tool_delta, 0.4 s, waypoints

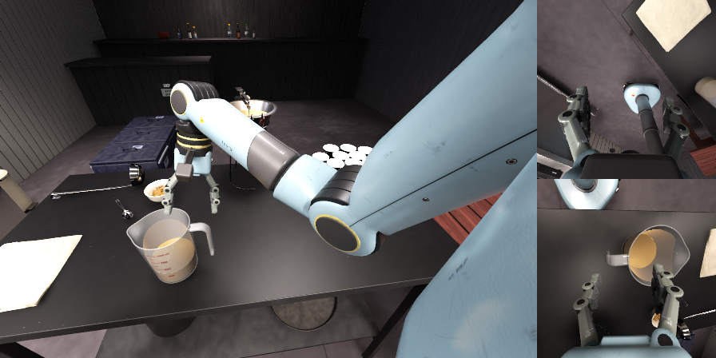R -170 341 356, -17 97 -18, -97 -20 -14, 78. L -579 194 51, 0 100 0, 61 0 79, 104. Camera 512, 0 59 81, 100 0 0

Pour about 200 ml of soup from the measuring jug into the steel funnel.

R507489527513513504500 L500500500
